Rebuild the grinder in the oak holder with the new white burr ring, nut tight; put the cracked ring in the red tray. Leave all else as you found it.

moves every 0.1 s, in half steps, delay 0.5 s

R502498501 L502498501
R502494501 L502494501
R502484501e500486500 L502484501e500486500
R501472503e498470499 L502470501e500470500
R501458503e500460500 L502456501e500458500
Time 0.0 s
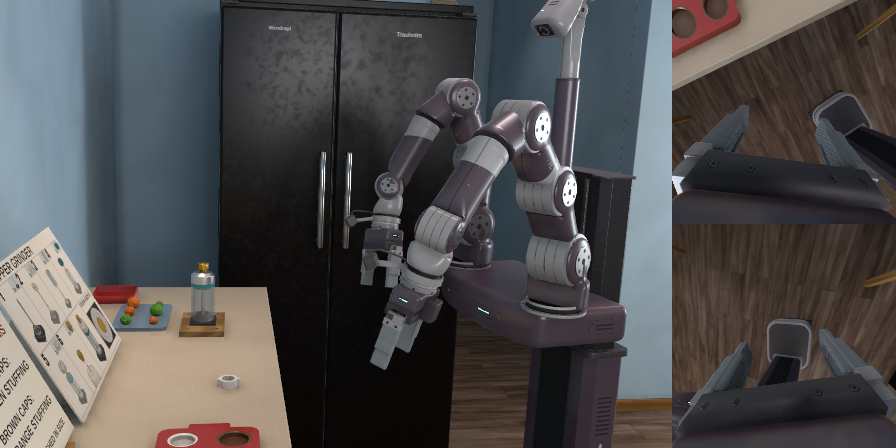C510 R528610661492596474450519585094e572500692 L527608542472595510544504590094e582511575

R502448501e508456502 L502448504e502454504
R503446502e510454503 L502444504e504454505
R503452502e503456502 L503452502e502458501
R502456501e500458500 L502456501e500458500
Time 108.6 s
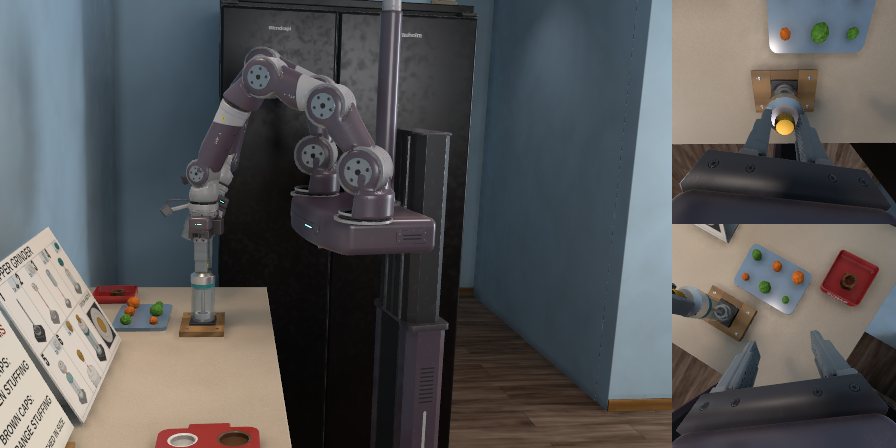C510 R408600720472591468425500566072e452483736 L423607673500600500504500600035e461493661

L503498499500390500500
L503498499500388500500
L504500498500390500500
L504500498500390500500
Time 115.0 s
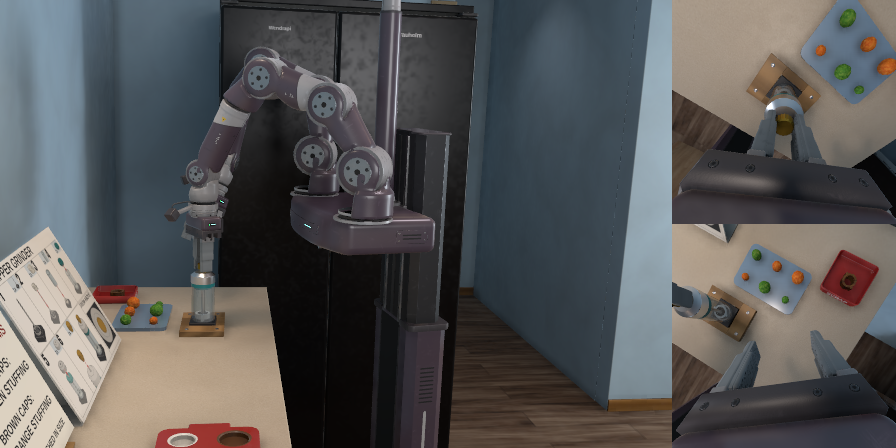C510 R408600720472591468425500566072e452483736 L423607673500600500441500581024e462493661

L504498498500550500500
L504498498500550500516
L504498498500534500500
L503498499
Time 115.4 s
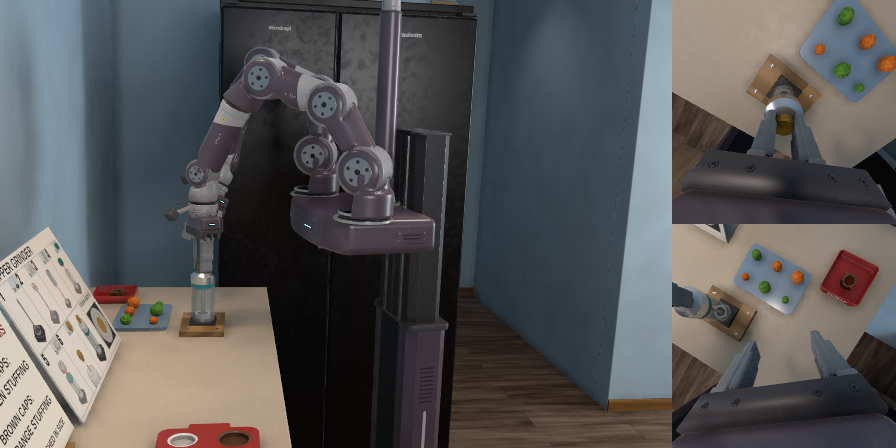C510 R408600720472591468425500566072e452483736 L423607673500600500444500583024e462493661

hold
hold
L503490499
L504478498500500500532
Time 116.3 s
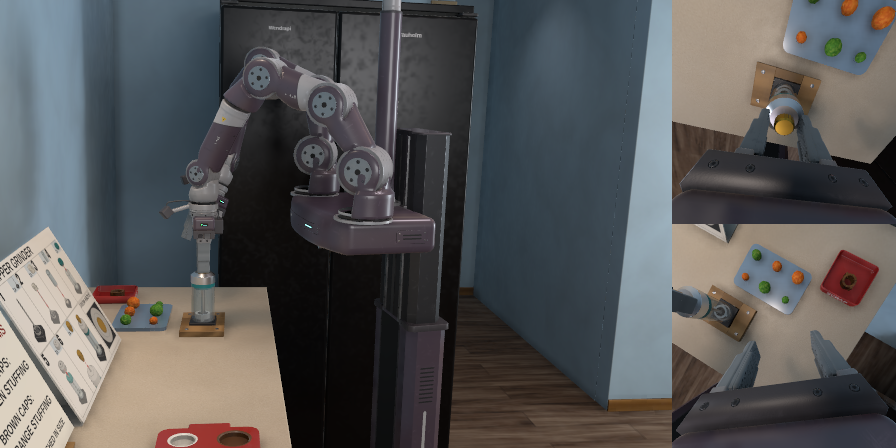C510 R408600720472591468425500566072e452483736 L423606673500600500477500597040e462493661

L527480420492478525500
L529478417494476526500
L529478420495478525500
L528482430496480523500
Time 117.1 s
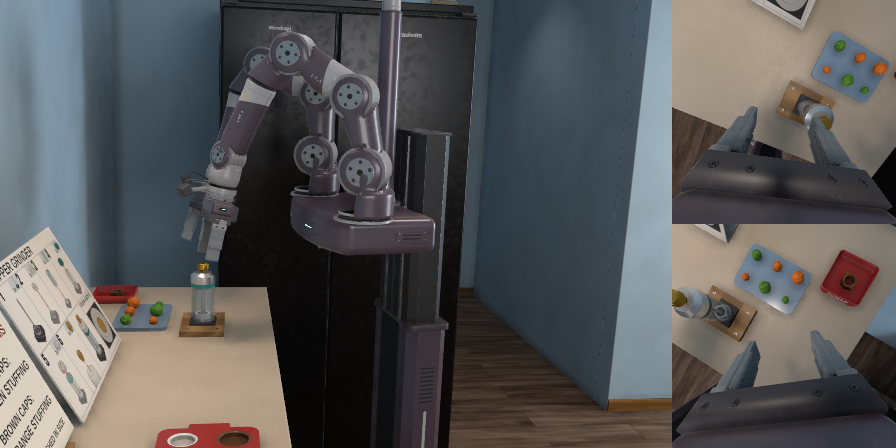C510 R408600720472591468425500566072e451483736 L430593651477597491456498590072e482479649

L502498497
hold
hold
hold
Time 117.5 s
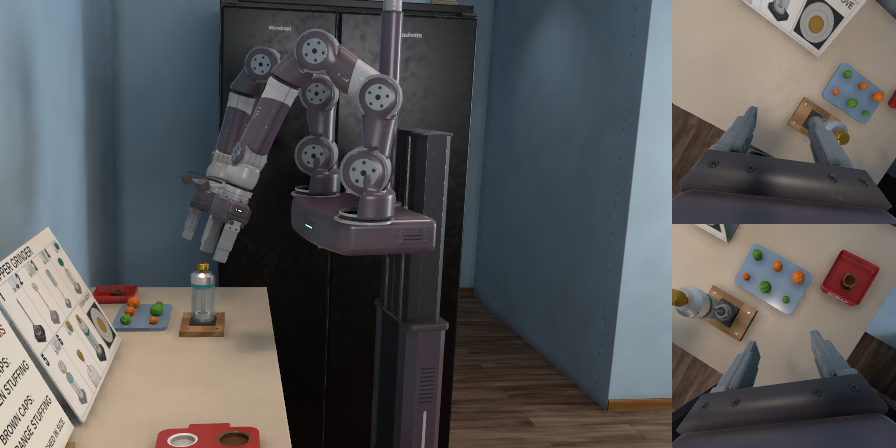C510 R409600720472591468425500566072e452483736 L434591641467593487449494586072e490479645

hold
hold
hold
hold
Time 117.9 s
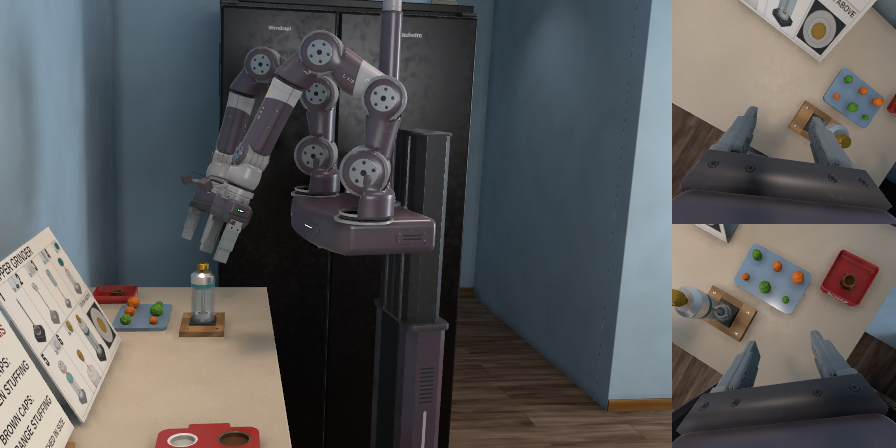C510 R408600720472591468425500566072e452483736 L434591640466593485447494585072e492479645

hold
hold
hold
hold
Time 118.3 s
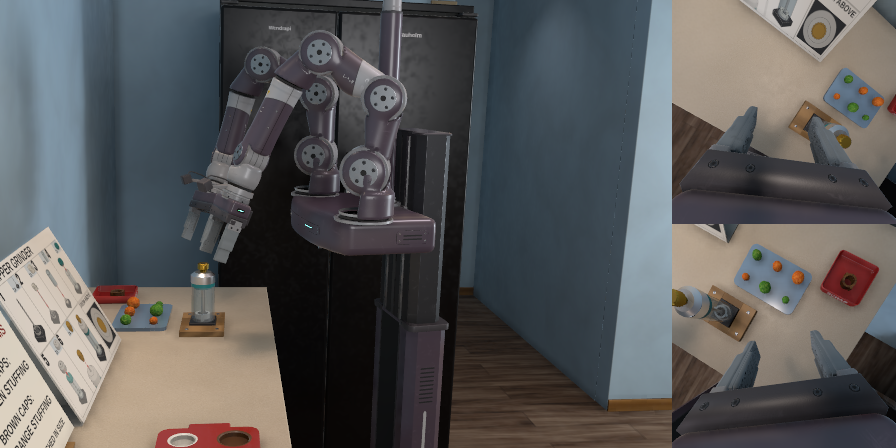C510 R408600720472591468425500566072e452483736 L434591640466593485447494585072e492479645

hold
hold
hold
hold
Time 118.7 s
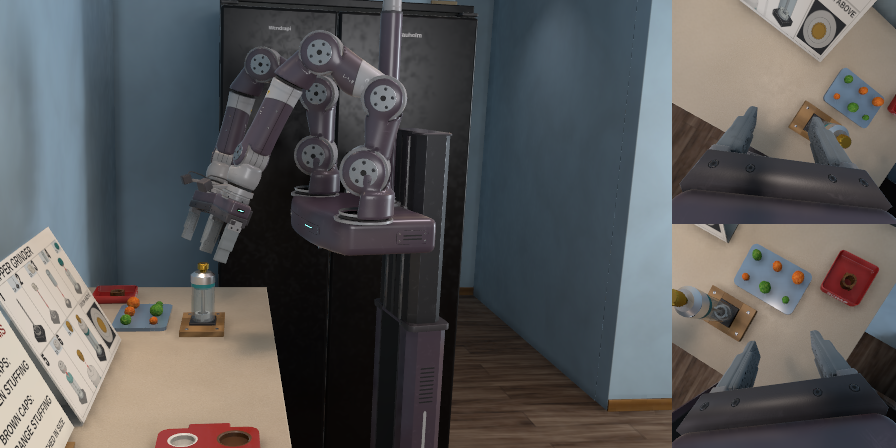C510 R408600720472591468425500566072e452483736 L434591640466593485447494585072e492479645

done
